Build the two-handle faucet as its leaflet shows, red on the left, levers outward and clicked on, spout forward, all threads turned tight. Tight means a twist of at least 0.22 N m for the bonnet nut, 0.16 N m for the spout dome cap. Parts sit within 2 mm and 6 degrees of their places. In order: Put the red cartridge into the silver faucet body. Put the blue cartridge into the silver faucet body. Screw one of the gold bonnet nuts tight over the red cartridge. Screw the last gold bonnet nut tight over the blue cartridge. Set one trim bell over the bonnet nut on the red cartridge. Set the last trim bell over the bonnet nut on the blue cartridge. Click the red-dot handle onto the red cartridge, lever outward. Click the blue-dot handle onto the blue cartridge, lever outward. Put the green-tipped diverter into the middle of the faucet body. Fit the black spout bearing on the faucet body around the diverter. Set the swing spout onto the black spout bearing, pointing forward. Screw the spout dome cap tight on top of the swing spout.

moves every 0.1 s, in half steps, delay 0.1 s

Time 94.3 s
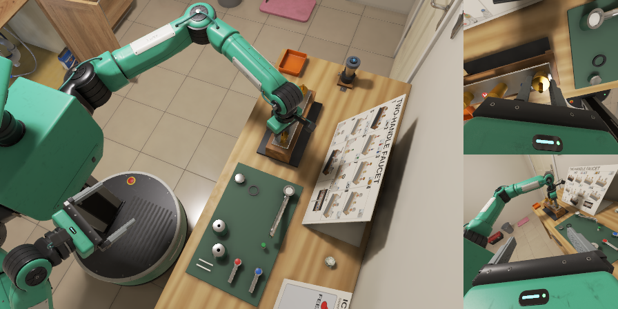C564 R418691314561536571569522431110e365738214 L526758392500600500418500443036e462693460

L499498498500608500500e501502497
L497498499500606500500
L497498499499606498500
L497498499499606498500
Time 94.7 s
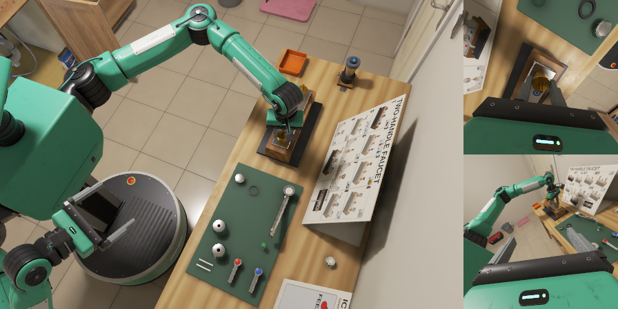C564 R418691314561536571569522431110e365738214 L526758392500600500402500521036e463694460

L497496499499606498500e503502496
L497496499499606498500
L499498498499606498500
L497496499499606498500
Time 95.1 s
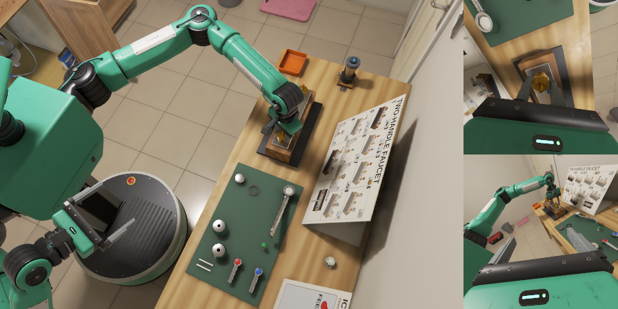C564 R418691314561536571569522431110e364738214 L526758392499600500448500585036e463695460

L497496499499608498500e501498497
L497498499499608498500
L497498499499606498500
L497496499499594498500
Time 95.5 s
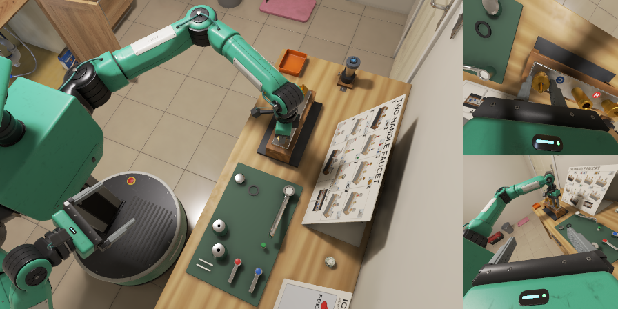C564 R418691314561536571569522431110e365738214 L526758392500600500526500597036e463695460

L497496499500558500500
L497496499500520500500
hold
hold
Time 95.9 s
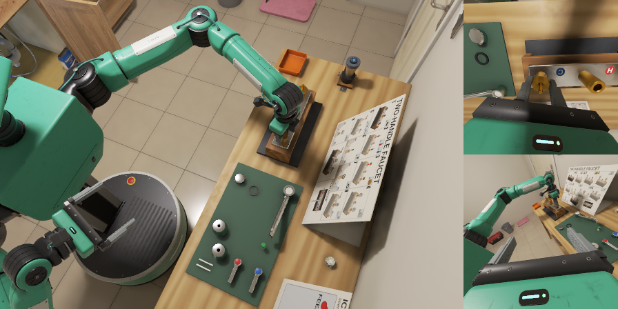C564 R418691314561536571569522431110e365738214 L526758392500600500558500581036e463696460

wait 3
L498494501
hold
hold
L498494501500500500511
hold
hold
L497498499
L497500499500490500500
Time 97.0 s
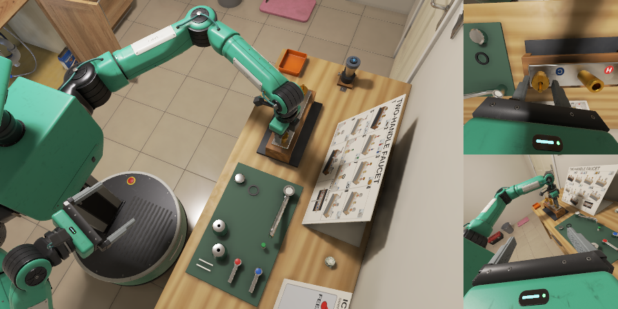C564 R418691314561536571569522431110e365738214 L526757392500600500558500581047e463696460

L497500499500454500500
L497498499500418500500e503496494
L497498499500402500500
L497496499498402501500
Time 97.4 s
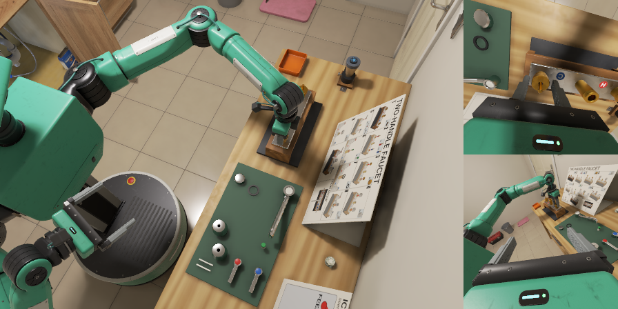C564 R418691314561536571569522431110e365738214 L526758392500600500528500596047e463696460

L497498499498400501500
L498498501500400500500e503494494
L497498499500400500500
L497496499500402500500
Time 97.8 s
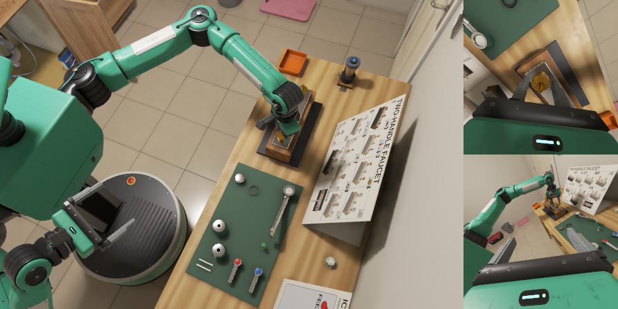C564 R418691314561536571569522431110e365738214 L526758392500600500453500589047e463695460

L498498501500402500500
L498498501500402500500e503494494
L497498499500402500500
L497496499500400500500
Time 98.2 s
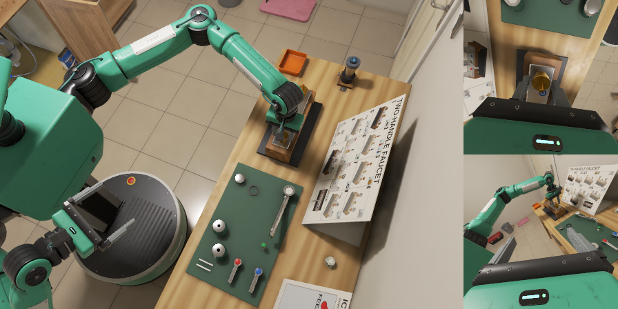C564 R418691314561536571569522431110e365738214 L526758392500600500406500533047e463694460

L497498499500400500500
L497498499500402500500e502492495
L497498499500400500500
L498496501500400500500
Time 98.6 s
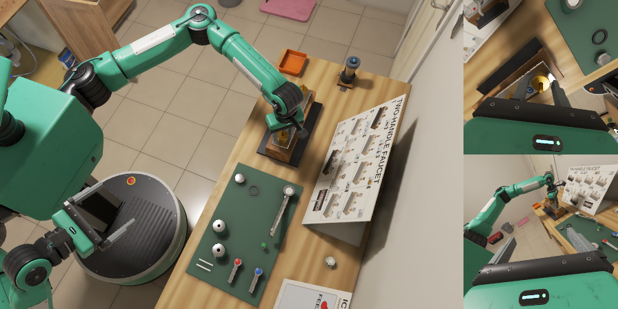C564 R418691314561536571569522431110e365738214 L526758392500600500409500459047e463693460

L498498501500400500500
L497498499500400500500
L497496499500400500500e502492495
L497496499500402500500
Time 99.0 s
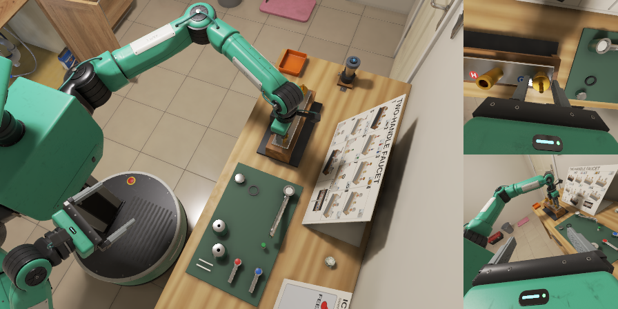C564 R418691314561536571569522431110e365738214 L526758392500600500463500407047e463693460

L497498499500400500500
L497498499500400500500
L498498501500402500500
L497498499500402500500e504492491
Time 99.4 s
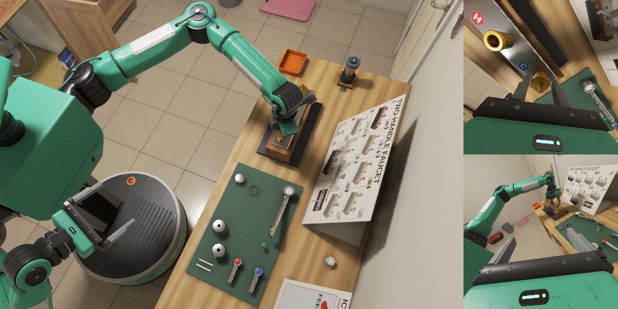C564 R418691314561536571569522431110e365738214 L526757392500600500538500407047e463692459

L497498499500402500500
L497496499500410500500
L498498501500446500500
L498498501500484500500
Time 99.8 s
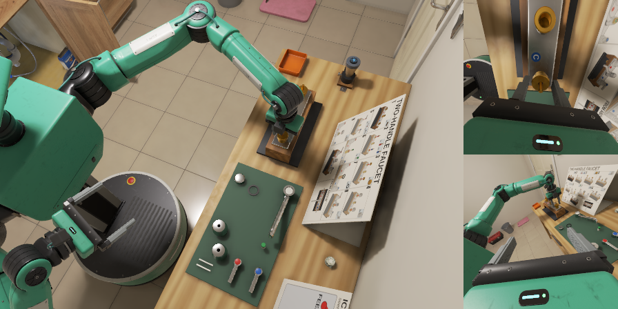C564 R418691314561536571569522431110e365738214 L526757392500600500590500456047e463691459

hold
L497496499500500500460
L497496499500500500460
L498498501500500500465
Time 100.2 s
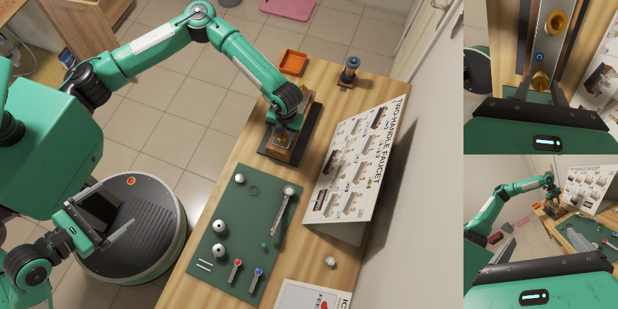C564 R418691314561536571569522431110e365738214 L526757392500600500593500463035e463691459

hold
L498498501500510500500
L497498499500550500500
L497498499500588500500
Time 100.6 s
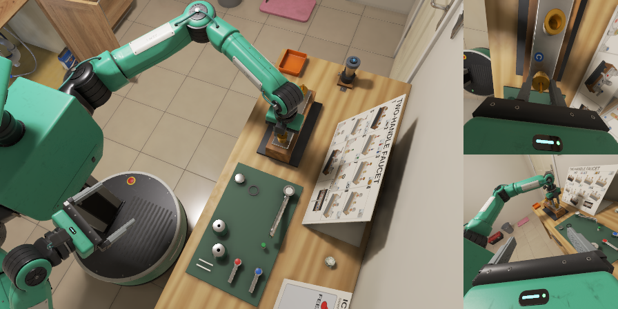C564 R418691314561536571569522431110e365738214 L526757392500600500589500455035e463691459

L498498501500602500500e503498494
L498498501500604500500
L498498501500606500500
L498498501499604498500
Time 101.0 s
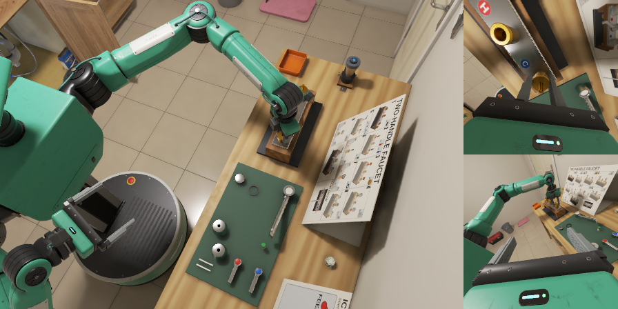C564 R418691314561536571569522431110e365738214 L526758392500600500533500405035e463691459

L498498501499606498500
L499498498499606498500
L499498498499606498500e501500497
L499498498499604498500
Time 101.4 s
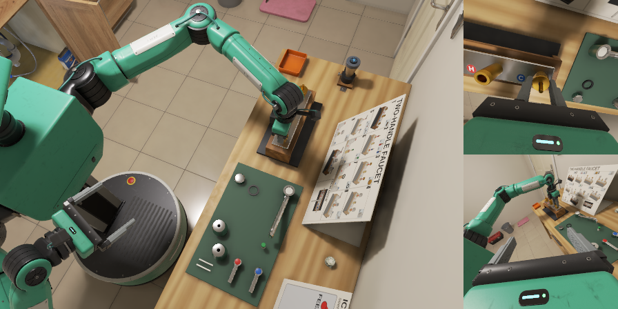C564 R418691314561536571569522431110e365738214 L526758392500600500454500411035e463693460

L498498501499604498500
L498498501499606498500
L498498501499606498500
L497498499499606498500e503502496
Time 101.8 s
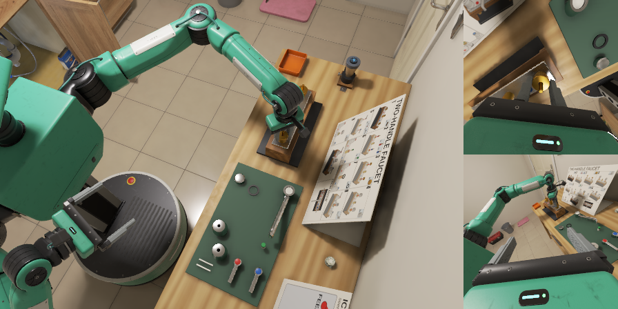C564 R418691314561536571569522431110e365738214 L526758392500600500404500471035e463694460

L499498498499606498500
L499498498499606498500
L497498499499606498500
L497498499499604498500e503502496
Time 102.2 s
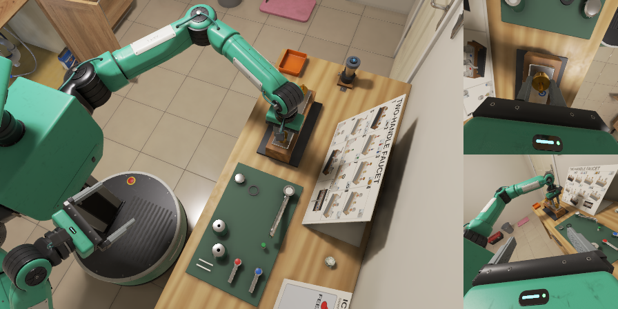C564 R418691314561536571569522431110e365738214 L526758392499600500413499550035e463695460

L497498499499604498500
L497498499499600498500
L497498499499574498500
L497498499499548498500
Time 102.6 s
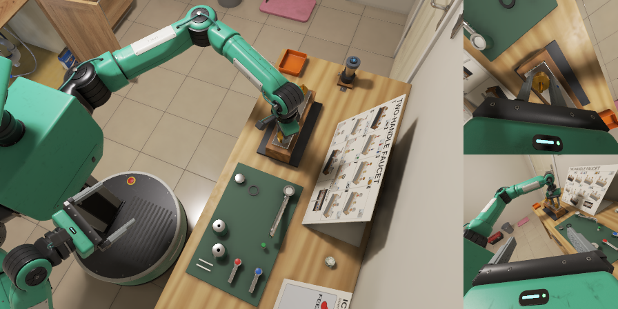C564 R418691314561536571569522431110e365738214 L526758392499600500470499596035e463695460

L497498499499538498500
L497498499497538499500
L497498499497538499500e501494497
L497498499497534499500
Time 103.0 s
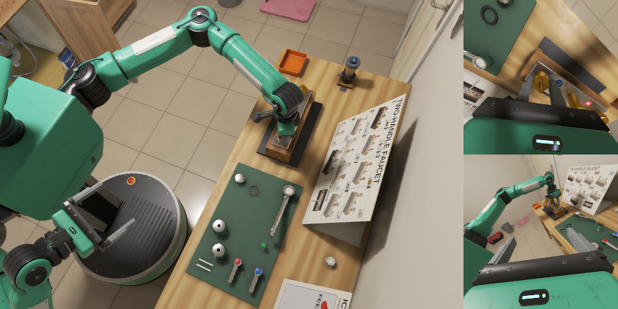C564 R418691314561536571569522431110e365738214 L526758392500600500499500600035e463696460

L497496499500522500500
L498498501500510500500
hold
hold
hold
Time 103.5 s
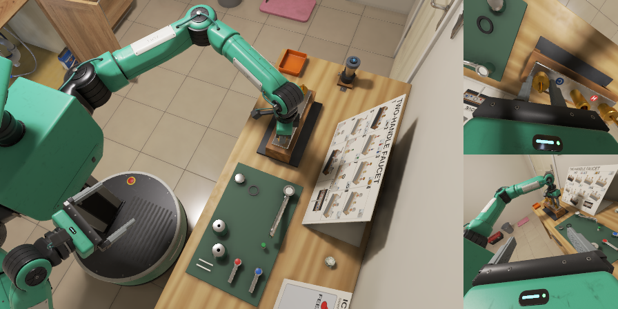C564 R418691314561536571569522431110e365738214 L526758392500600500510500599035e463695460

L497498499500504500516
hold
hold
L498496501
hold
